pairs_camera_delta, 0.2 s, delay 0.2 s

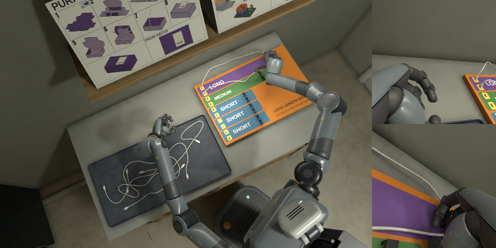R 454 -328 1626, 23 28 93, 0 -96 29, 3, tips 17 33 108, 25 61 108, 6 44 75, -13 40 67. L -62 1 1457, 75 -7 65, 45 78 -44, 9, tips 17 -29 108, 26 -65 109, 6 -44 75, -13 -40 67. Base. Camera 1508, -5 -29 -96

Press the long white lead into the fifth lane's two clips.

R: position x=+3 y=-10 z=-28 rotation rx=-0.4 ry=-0.7 rz=-1.2 grip=+2 thumb thumb_x=+0 thumb_y=-3 thumb_z=+0 index index_x=+0 index_y=+1 index_z=+0 middle middle_x=+0 middle_y=+0 middle_z=+0 ring ring_x=+0 ring_y=+0 ring_z=+1 | L: position x=+0 y=-1 z=+1 rotation rx=-0.1 ry=+0.0 rz=+0.0 grip=+1 thumb thumb_x=+0 thumb_y=+0 thumb_z=+0 index index_x=+0 index_y=-1 index_z=+0 middle middle_x=+0 middle_y=+0 middle_z=+0 ring ring_x=+0 ring_y=+0 ring_z=+0
